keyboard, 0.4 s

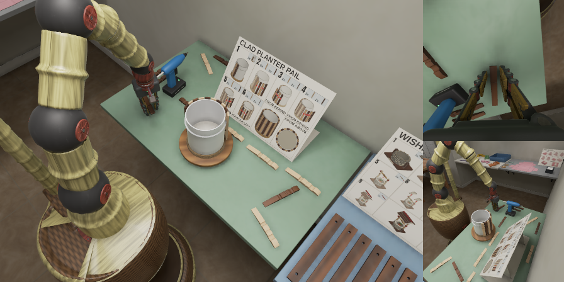R -253 975 815, -6 99 12, -90 0 -44, 32. Base. Camera 1001, 0 83 55, 100 0 0

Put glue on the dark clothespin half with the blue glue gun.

> a16 r42 s6 k7 q3 l4 z40
